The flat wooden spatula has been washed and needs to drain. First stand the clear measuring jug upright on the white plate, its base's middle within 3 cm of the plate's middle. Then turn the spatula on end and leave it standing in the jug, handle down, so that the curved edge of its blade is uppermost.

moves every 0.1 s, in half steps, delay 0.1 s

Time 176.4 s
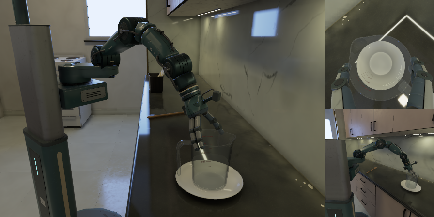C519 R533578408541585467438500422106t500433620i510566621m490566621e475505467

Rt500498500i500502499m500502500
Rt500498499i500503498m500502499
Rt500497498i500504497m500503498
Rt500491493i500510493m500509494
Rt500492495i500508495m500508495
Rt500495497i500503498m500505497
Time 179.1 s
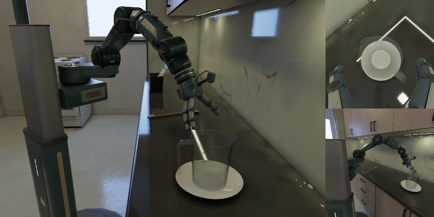C519 R530566412541585467438500422106t500425615i510574616m490574616e471497472

hold
Rt500500501m500499501
Rt500503503i500496503m500496503
Rt500508505i500492505m500492505
Rt500510506i500490506m500490506
Rt500509505i500492505m500491505
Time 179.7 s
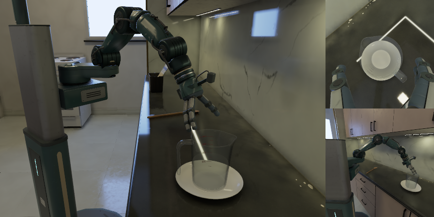C519 R530566412541585467438500422106t500430619i510569619m490570619e471497472

Rt500505503i500495503
hold
hold
R497500506500498500500t500501500i500498500m500499500
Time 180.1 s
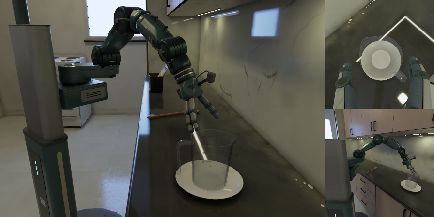C519 R530566412541585467438500422106t500436622i510563623m490563623e471497472

R497502527503494506500t500509500i500490500m500491500
R498504552503490511500t500512500i500488500m500488500
R497506582505484515500t500511500i500489500m500489500
R496508603508478518500t500509499i500489499m500489499
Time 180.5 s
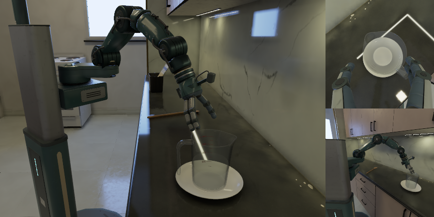C519 R529567419538588471442498419093t500446623i510553623m490553624e471494477

R497510612508476521500t500507499i500489496m500489497
R497512612508476521500t500506499i500488493m500489493
R497514612509478520500t500506498i500486487m500487487
R497516612508478518500t500506495i500488489m500488488
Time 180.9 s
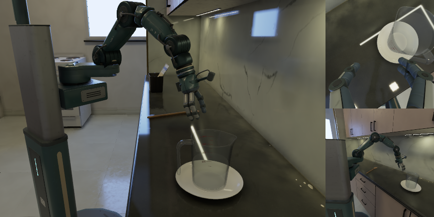C519 R529569443529594482457496410069t500455622i510538619m490539619e472490488

R497516612508476518500t500508493i500489493m500489493
R497516612506476517500t500509490i500490497m500489497
R495518611505478515500t500511490i500494499m500493499
R495518611505478515500t500509493i500495500m500494500
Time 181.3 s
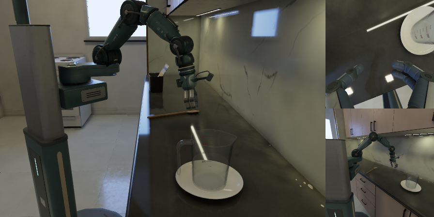C519 R528573467519598490474495404045t500465614i510524609m490525610e474489500

R495518611506478514500t500507497i500496500m500496500
R495520611505478513500t500505499
R495522611503478511500t500505500
R495522611503480511500t500506499m500499499
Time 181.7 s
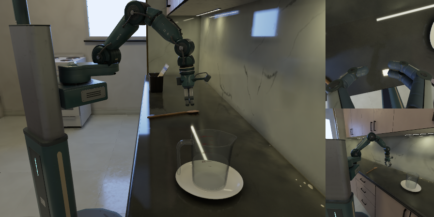C519 R527578491511599495491496401032t500474608i510520609m490520609e476489511

R495522611503480508500t500508498i500497498m500497498
R497524609503478508500t500501500i500499500m500499500
R495524608503478506500t500503499i500496499m500497499
R495526608503480506500t500499501i500501501m500501501
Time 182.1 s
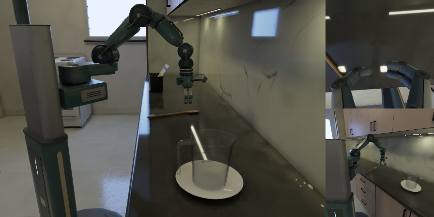C519 R526583515504600498507498400024t500480607i510518608m490518609e478492523

R494526609503480506500
R494528609502480504500m500502501
R495528608500480503500
R496530606501480501500i500501500
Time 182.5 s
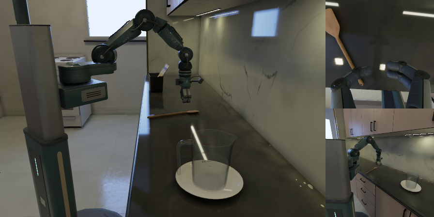C519 R525589539500600499521499402025t500479608i510519609m490519609e480497536

R496530603501482501500
R496528598501482501500
R496522578501486499500
R496514554501490499500
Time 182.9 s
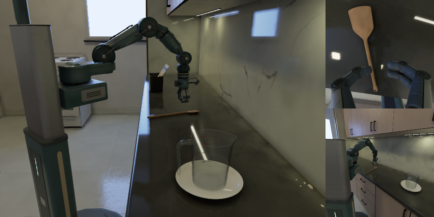C519 R525596561499600499535500406026t500479608i510519609m490519609e481504548

R498506526
hold
hold
hold
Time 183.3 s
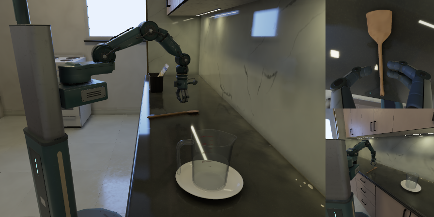C519 R524597566500600500537500407026t500479608i510520609m490519609e481505550

hold
hold
R498498496
R500498494
hold
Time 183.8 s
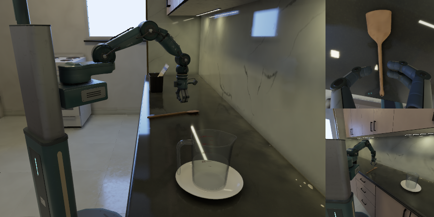C519 R524597565500600500537500407026t500479608i510520609m490519609e481505550

hold
hold
R499524499
R499548499
R500564500501502499500
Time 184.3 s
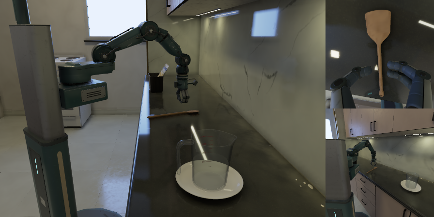C519 R525601565500600500537500407026t500479608i510520609m490519609e483509550

R501566499
R501552499
R499534499
R496516499
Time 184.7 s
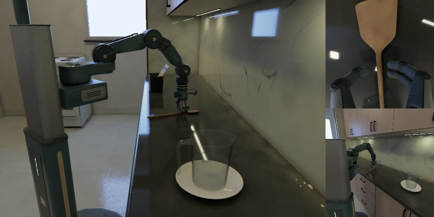C519 R525613565500600500537500407026t500479608i510520609m490519609e486517551

hold
R499500499
hold
Rt500505500i500496500m500496500
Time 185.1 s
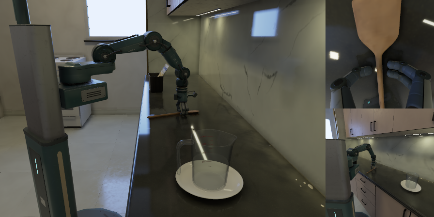C519 R525615565500600500537500407026t500479608i510520609m490519609e486517551

Rt500506500i500495500m500495500
Ri500495500m500495500
Rt500503500i500495500m500495500
Rt500502500i500495500m500495500
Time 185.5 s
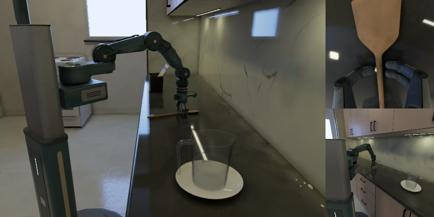C519 R525615565500600500537500407016t500484608i510515609m490515609e486517551

R499498499t500502500i500495500m500495500
Rt500503500i500495500m500495500
Rt500504500i500495500m500495500
Rt500499500i500495500m500497500
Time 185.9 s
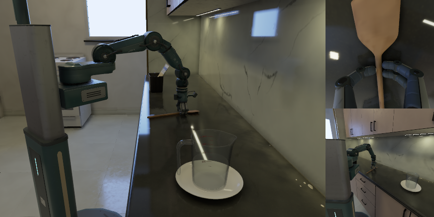C519 R525615565500600500537500407009t500487609i510510609m490510610e486517551

Rt500501499i500498499m500498499
Rt500506495i500496496m500495496
Rt500511493i500493495m500492495
Rt500512493i500492495m500491495
Ri500492496m500491495
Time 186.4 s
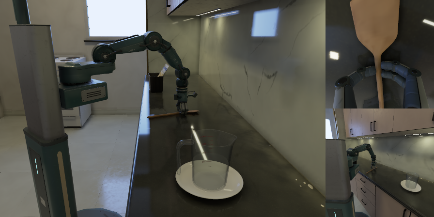C519 R525615565500600500537500407005t500488607i510508608m490508609e486517551

Ri500491496m500490495
Ri500491495
hold
R499494499
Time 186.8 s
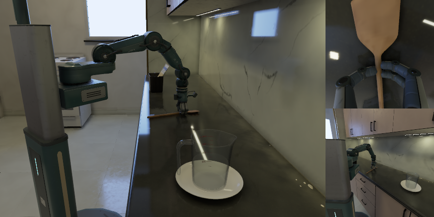C519 R525615565500600500537500407005t500489607i510507609m490508609e486517551

R499474499
R498450496
R498428487500502497500
R499416475500504492500
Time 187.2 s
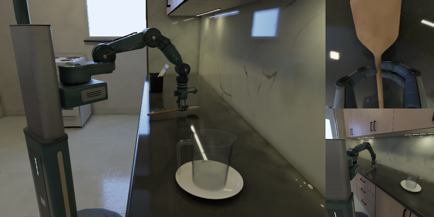C519 R525605565501600500536500407005t500489607i510507609m490508609e483510550

R501416449499510483500
R502422428501514476500
R501426416502516472500
R503428415502516472500
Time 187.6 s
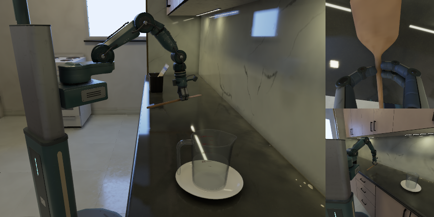C519 R526588551518598500527496404005t500489607i510507609m490508609e474493542

R503430415502516472500
R504430416500516470500
R504428416500516470500
R503428415499514472500
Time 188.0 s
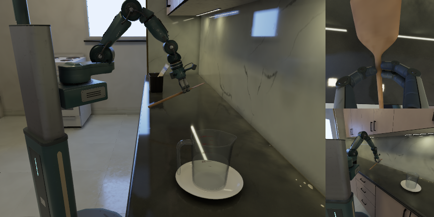C519 R528573533539592499514492401005t500489607i510507609m490508609e463482533

R503430415501516473500
R503430415502516472500
R504432414500516470500
R504434411499518472500
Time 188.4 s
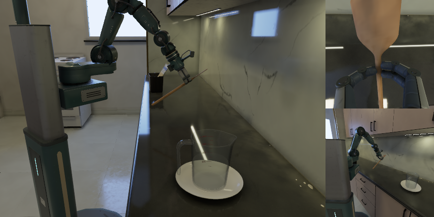C519 R529558515557582493501492400005t500489607i510507609m490508609e452475525

R505438409498518473500
R504442408498520473500
R504444405499520475500
R504446405498522476500
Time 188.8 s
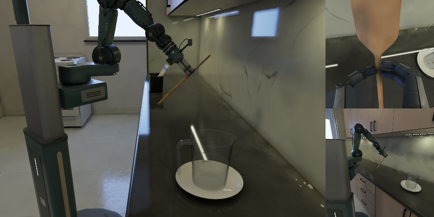C519 R531545495571569483485492402005t500489607i510507609m490508609e444473516

R505450404495522476500
R508454404495524476500
R508458401494526478500
R507462399492526479500
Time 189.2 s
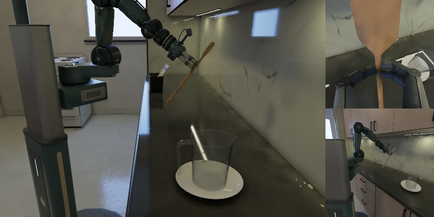C519 R533535474577555468466493406005t500489607i510507609m490508609e443473509

R507466399494526480500
R508470398492528482500
R506474396491530483500
R506476396491530483500
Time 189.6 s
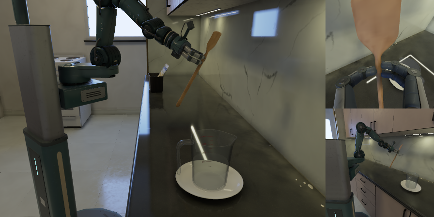C519 R535528451575543450447494415005t500489607i510507609m490508609e449473503

R506480396490532485500t500510495m500490494
R508484395491532486500
R509488396490532488500
R508492395490534488500
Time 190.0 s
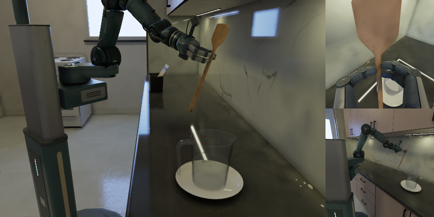C519 R537524428565532431428495430005t500488608i510507609m490507609e459477495

R508494395490536490500
R508494395490534490500
R509494399490532490500
R510494405491532492500
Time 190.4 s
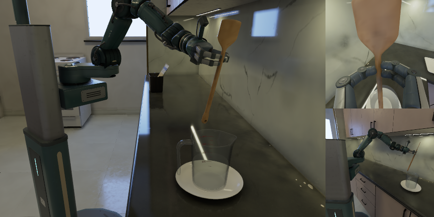C519 R538523405547522415413497451005t500488608i510507609m490507609e470486485

R506494426493524493500
R504496452494516495500
R502496477497508497500
hold
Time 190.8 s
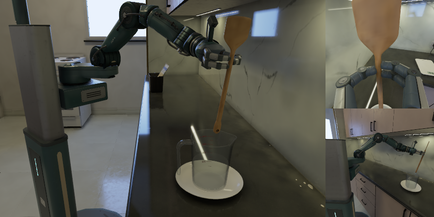C519 R540523392536518408407498463005t500488608i510507609m490507609e475493478

hold
hold
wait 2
R497498503
hold
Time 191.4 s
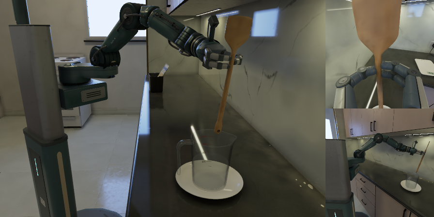C519 R540522393536518408407498463005t500488608i510507609m490507609e475493478

hold
R497500503
hold
hold
R500522503
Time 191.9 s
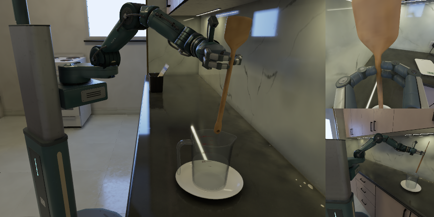C519 R540523393536518408407498463005t500488608i510507609m490507609e475493478

R500550503
R500580503
R499598501
R499608501
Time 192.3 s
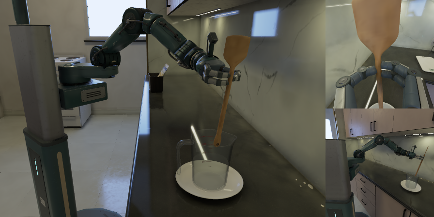C519 R540538393536518408407498463005t500488608i510507609m490507609e479500476

R497606503
R497594503
R497578503
R499554501
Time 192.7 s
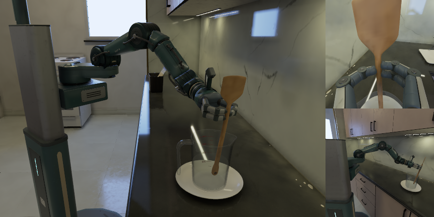C519 R540559393536518408407498463005t500488608i510507609m490507609e484512472

R499534501
R499516501
R496504502
hold
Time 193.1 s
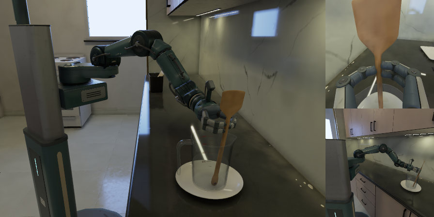C519 R540564393536518408407498463005t500488608i510507609m490507609e485515471

hold
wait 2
Rt500506497i500495498m500495497
Rt500501500i500499500m500499500
Rt500498500i500501500m500501500
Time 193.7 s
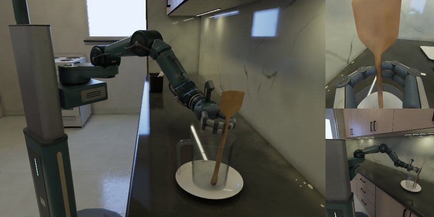C519 R540564393536518408407498463005t500488608i510508609m490508609e485515471

Rt500497500i500503500m500503500
Rt500497499i500504499m500504499
Rt500493499i500509499m500510499
Rt500488500i500515500m500515500
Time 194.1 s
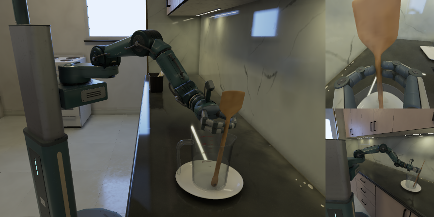C519 R540564393536518408407498463012t500485608i510511609m490511609e485515471

Rt500491500
hold
hold
hold
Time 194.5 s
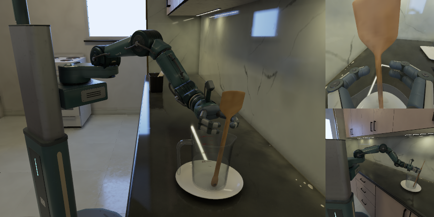C519 R540564393536518408407498463035t500475608i510524609m490524609e485515471

hold
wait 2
R495494511
R488486527
R480476550
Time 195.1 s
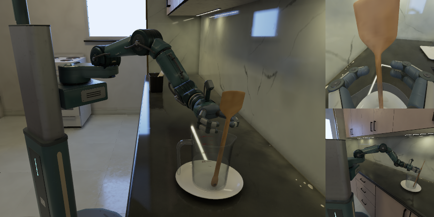C519 R539563395536518408407498463036t500474608i510525609m490525609e485513473

R473468570
R469464580
R467464579e487446549
R473470567
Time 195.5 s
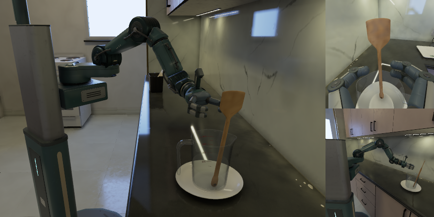C519 R533556411537518409407498463036t500474608i510525609m490525609e482501483

R479478549
R485486530
hold
R497498503
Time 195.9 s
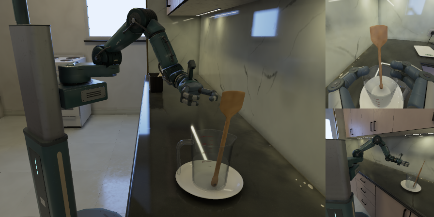C519 R530553418536518409407498463036t500474608i510525609m490525609e480496488

hold
hold
hold
hold
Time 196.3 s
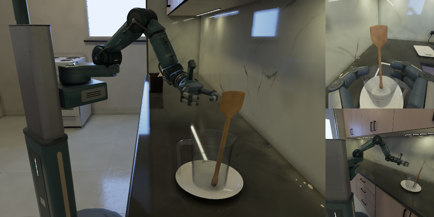C519 R530553418536518408407498463036t500474608i510525609m490525609e480496489

R497498500
hold
hold
hold
